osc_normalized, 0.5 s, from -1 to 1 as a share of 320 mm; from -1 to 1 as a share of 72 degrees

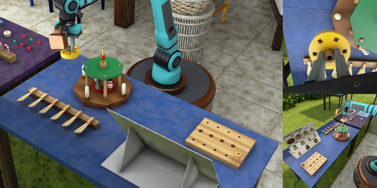R 762 -140 223, 0 0 -100, -27 96 0, 19. Camera 1942 958 1230, -67 -40 -62, -54 84 5

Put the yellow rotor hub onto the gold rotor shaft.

[-0.141, 0.324, 0.186, -0.004, 0.001, -0.092, 1.00]
